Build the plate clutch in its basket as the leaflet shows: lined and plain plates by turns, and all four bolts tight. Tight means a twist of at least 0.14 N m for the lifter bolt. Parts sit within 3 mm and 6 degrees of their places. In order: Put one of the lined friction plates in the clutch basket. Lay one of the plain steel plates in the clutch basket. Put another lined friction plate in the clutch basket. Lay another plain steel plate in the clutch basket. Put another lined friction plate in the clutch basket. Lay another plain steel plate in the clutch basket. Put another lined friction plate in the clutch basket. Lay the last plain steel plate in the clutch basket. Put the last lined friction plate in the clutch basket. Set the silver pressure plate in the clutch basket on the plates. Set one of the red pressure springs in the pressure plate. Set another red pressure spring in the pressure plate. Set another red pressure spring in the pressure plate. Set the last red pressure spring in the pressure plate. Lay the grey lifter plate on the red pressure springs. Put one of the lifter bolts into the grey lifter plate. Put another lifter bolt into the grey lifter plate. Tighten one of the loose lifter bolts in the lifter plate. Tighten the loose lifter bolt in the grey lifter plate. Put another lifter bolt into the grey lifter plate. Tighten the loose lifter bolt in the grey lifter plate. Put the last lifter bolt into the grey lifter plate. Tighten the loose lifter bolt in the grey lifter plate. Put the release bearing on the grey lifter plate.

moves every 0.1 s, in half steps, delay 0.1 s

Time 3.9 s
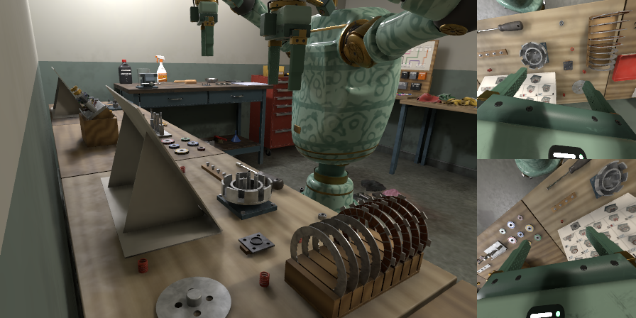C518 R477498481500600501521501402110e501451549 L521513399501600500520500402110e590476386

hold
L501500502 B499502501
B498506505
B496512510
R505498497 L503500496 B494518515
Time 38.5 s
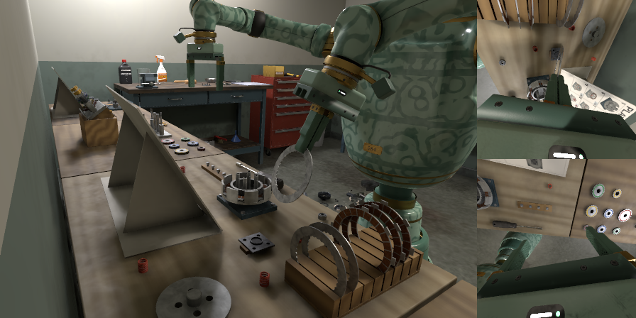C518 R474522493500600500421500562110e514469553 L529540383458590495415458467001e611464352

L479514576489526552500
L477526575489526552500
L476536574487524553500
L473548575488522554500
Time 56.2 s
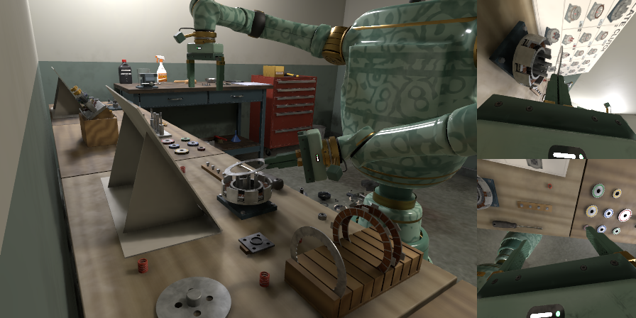C518 R475522493500600500421500562110e514470554 L517559421404526515475403504001e605514356

L501532498
L500524500
L498520499
L497516501
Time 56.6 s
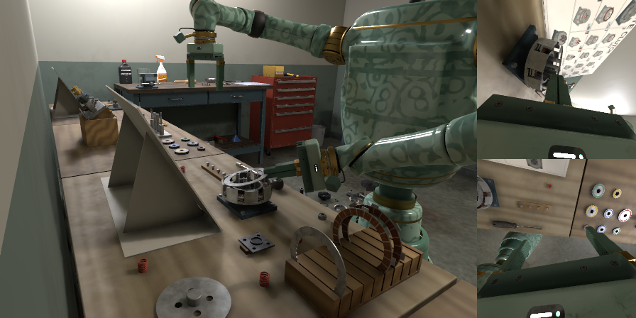C518 R475522493500600500421500562110e514470554 L517565420405526515474404503001e606518358

L500510500
hold
hold
hold
L500498500500500500512
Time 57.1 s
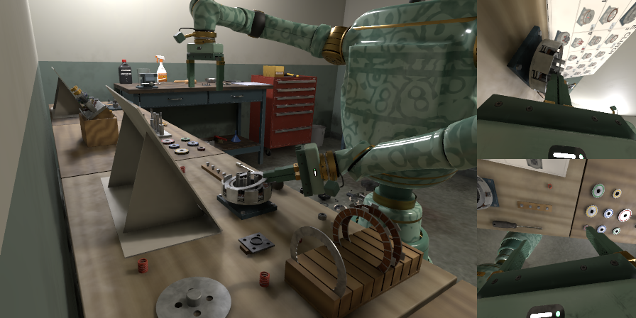C518 R475522493500600500421500562110e514470554 L517567420405526515474404503001e606519358

hold
hold
hold
L504498500
L519494497
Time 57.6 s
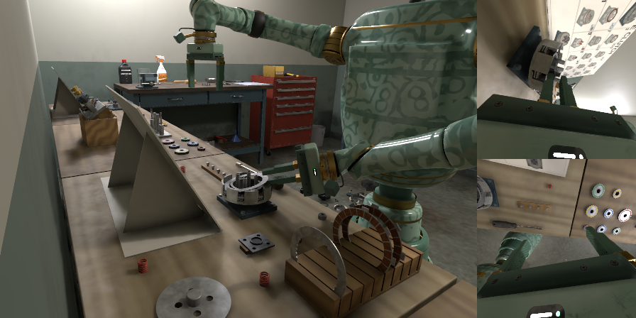C518 R474522493500600500421500562110e514470554 L517567420405526515474404503013e606519358

L535488489502498496500
L544472466504492480500e525452465
L544458442509484463500e523414455
L543450429511478453500e522392457
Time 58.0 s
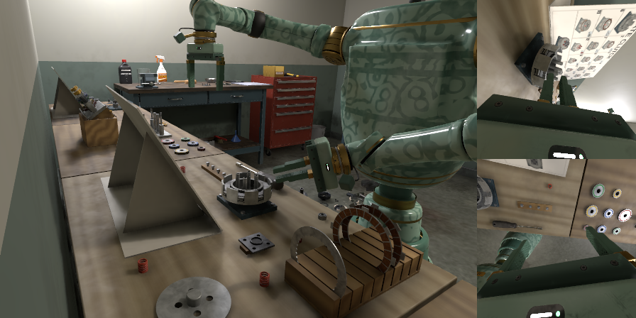C518 R475522493500600500421500562110e514470554 L524563415407535512465406500013e610515354

L543450427511476448500e521382465
L543450427511476448500e524376473
L546452426511476448500e526374485
L549460425512476446500e528382494
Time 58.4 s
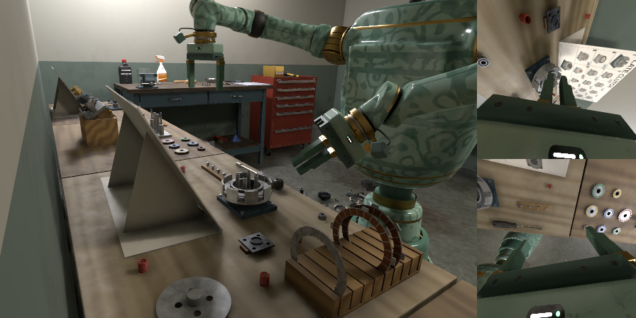C518 R474522493500600500421500562110e514469554 L533553399424565501435425486013e615492346

L549468423513476447500e532394500
Re500500500 L550478421513476447500e527414507
L553486420512474446500e518436510
L555496419512474446500e513466505
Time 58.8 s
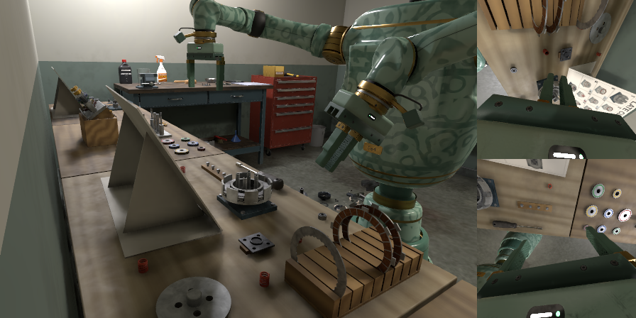C518 R475522493500600500421500562110e514469553 L543547383454589496416455469013e621471346

L556504417512476446500e512494498
L559514416513476447500
L555518421512478451500
L533510451507486468500e489510500
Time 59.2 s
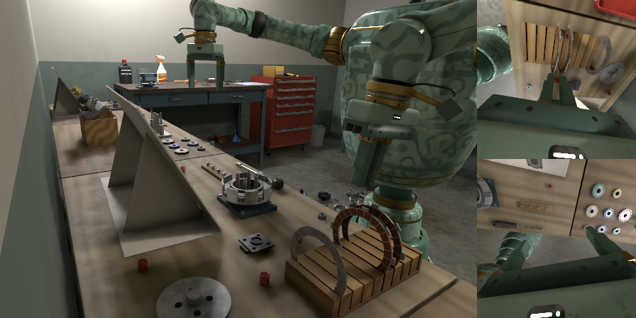C518 R475522493500600500421500562110e514470554 L554549365490600499413491452013e624468345

L514502482
hold
hold
hold
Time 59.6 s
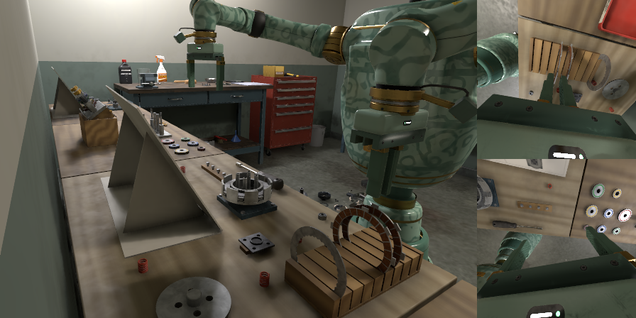C518 R475522493500600500421500562110e514469554 L556550361500600500414500448013e623470345

hold
hold
L500516500
L499534497500498500500
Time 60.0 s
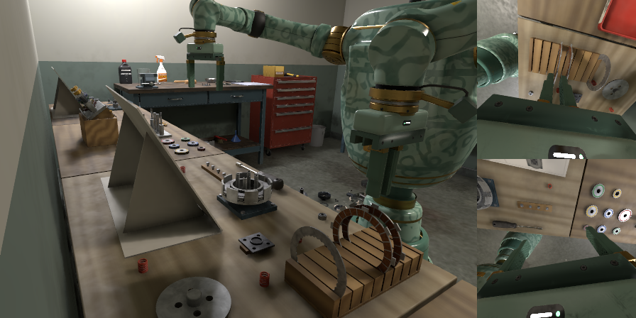C518 R475522493500600500421500562110e514469554 L556550361500600500414500448013e623469345

L499542497
L500536500
L500522500500500500500
hold
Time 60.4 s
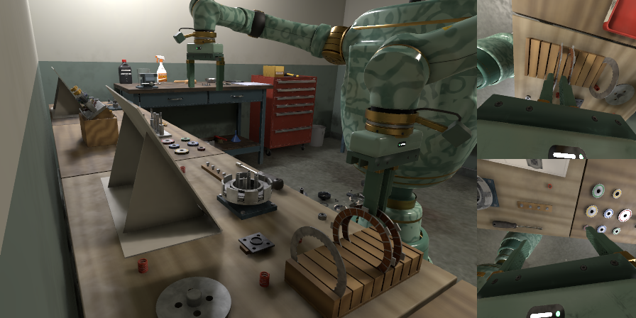C518 R474522493500600500421500562110e514469554 L556558361501600500415500448013e621474345

hold
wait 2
L502498501500500500487
hold
hold
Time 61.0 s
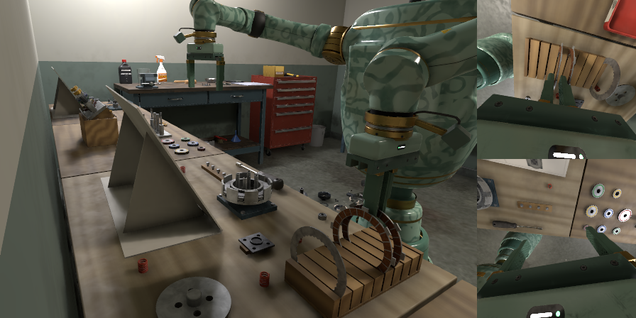C518 R474522493500600500421500562110e514469554 L556559361501600500415501448002e621474345

hold
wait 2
L482470527
L464438556
L456422570499502502500
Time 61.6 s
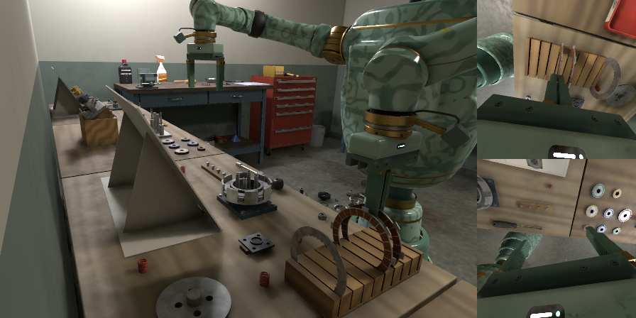C518 R475522493500600500421500562110e514469554 L555557362501600500415501447002e620473346

L455426572500504506500e462452530
L456440575498510521500e480458522
L458456576494518536500e498474510
L460474570491524548500e512494496
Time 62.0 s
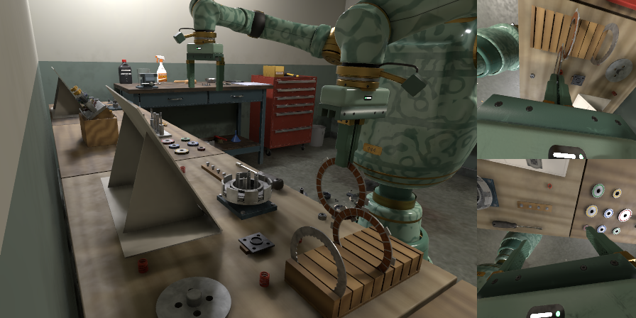C518 R474522493500600500421500562110e514470553 L546542377494600499413495450002e613463351

L463488563489526552500e513512490
L465498557491526553500
L465502557490528554500
L464508556490528554500
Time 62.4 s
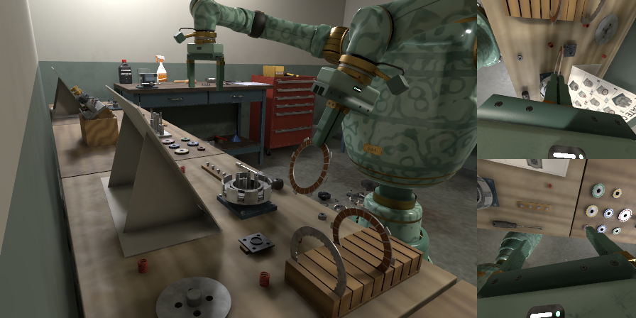C518 R475522493500600500421500562110e514470554 L538539391460592497414461467002e614464350

L463514558490528554500
L460524555492528555500
L458534554491528557500
L456548553490528556500
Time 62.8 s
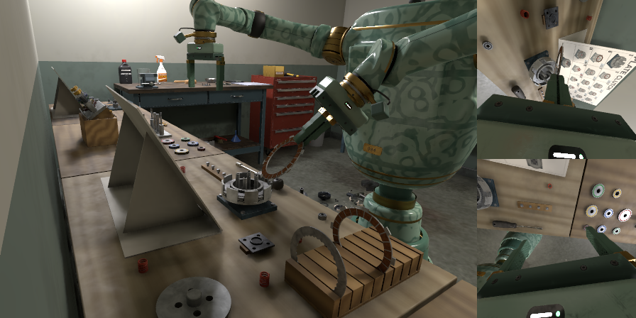C518 R475522493500600500421500562110e514470554 L530542403428570504430430486002e612479348

L454556554490526556500
L449564555490526556500
L455566551491526553500
L475546533492518534500e501580529
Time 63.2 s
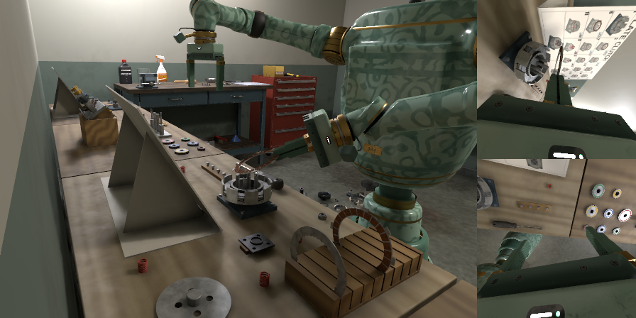C518 R475522493500600500421500562110e514470554 L520553415409537517462407501002e610507351

L495520511
hold
hold
hold
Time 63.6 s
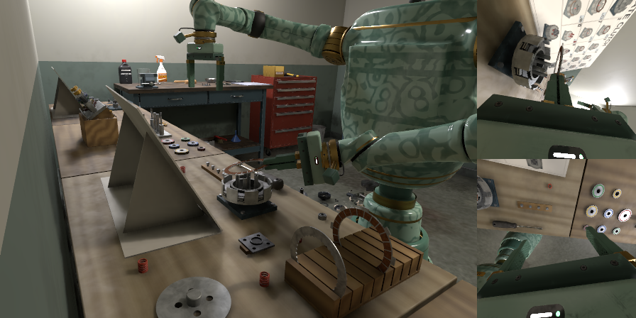C518 R475522493500600500421500562110e514470554 L517558420406524523477403506002e610517354

hold
hold
L502514501502500501500
L502528501504498502500
L500530500
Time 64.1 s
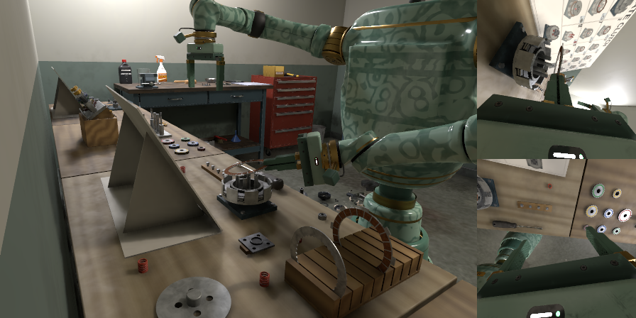C518 R475522493500600500421500562110e514470554 L517560419406524523477403505002e610517355

L500524500
L500520500
L502518501
L500510500
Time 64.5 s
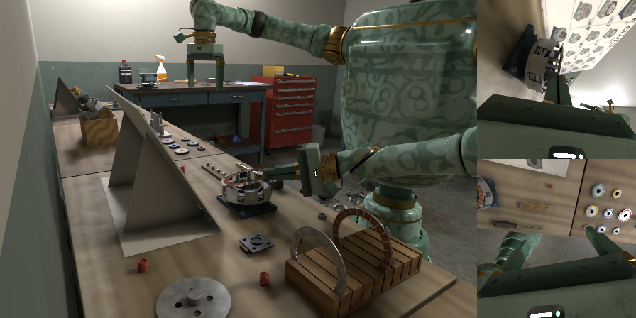C518 R474522493500600500421500562110e514470554 L517565419405523523477403504002e611522356

hold
hold
hold
L502500501500500500511
hold
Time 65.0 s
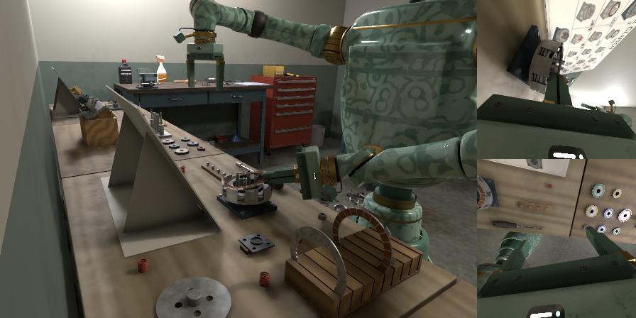C518 R474522493500600500421500562110e514470554 L517567419405523523477403504002e611523357

hold
hold
L512496496501500498500
L530490491
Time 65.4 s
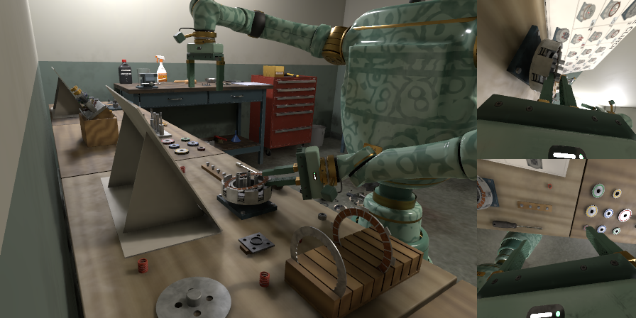C518 R475522493500600500421500562110e514470554 L517567419405523523477403504013e612523357

L539478469501494487500e524458469
L528462434507484468500e511414459
L512452414508476454500e501378457
L510450409509474447500e498360464
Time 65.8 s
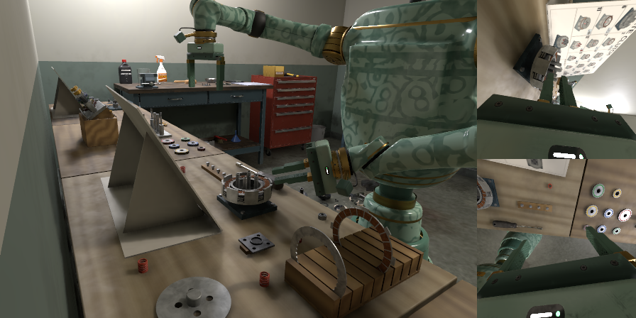C518 R475522493500600500421500562110e514469553 L522563412407533518467406501013e615514351

L511446407510474446500e493348480
L513448406510474446500e490340498
L514452404510474446500e496352509
L513462406509474447500e494376519
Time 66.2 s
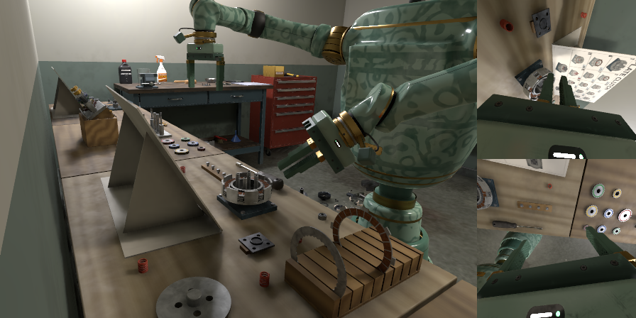C518 R475522493500600500421500562110e514469554 L524553393424565506435425487013e614485346

Re500500500 L514470404509474447500e491414522
L516478400509472447500e490466513
L518492399512474446500e484500508
L519504397512474446500e467510512
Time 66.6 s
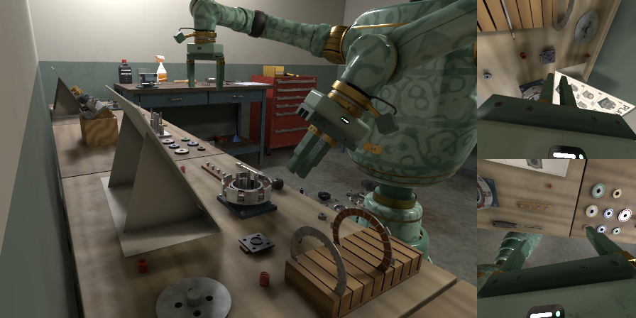C518 R475522493500600500421500562110e514470553 L526547372453588497416454469013e614468349

L517508397510474446500e445518523
L518514399509476447500e433540526
L514514419509480458500e439548527
L510508456505488478500
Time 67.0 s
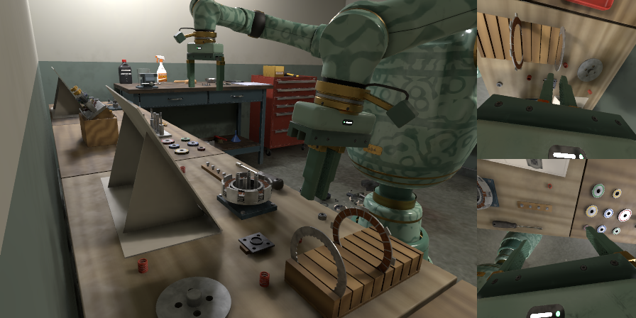C518 R475522493500600500421500562110e514470554 L529549350490599499413490452013e605473353

hold
L502498501498500499500
hold
hold
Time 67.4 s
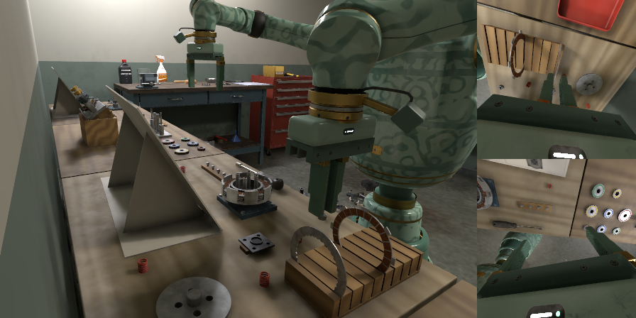C518 R475522493500600500421500562110e514470554 L530550345500600500415500448013e600477355

hold
hold
hold
hold
